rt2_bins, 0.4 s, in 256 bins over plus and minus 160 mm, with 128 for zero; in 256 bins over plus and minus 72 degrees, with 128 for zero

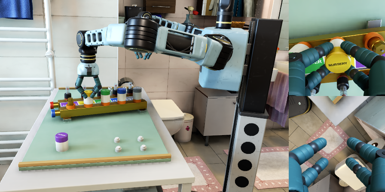R 471 -309 189, 0 0 -100, 96 -28 0, 29, tips 19 -23 131, 19 23 131, -19 22 131, -19 -22 131. L 546 235 109, 2 0 -100, 87 49 1, 9, tips 20 13 129, 19 -13 128, -19 -13 129, -19 16 130. Base. Camera 72 1133 432, 24 -92 -31, -96 -27 4

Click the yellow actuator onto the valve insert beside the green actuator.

0 129 128 127 128 128 128 188 128 128 128 128 128 128 128 128 128 128 128 128 129 128 141 128 128 128 255 128 128 128 128 128 128 128 128 128 128 128 128 128 128 128
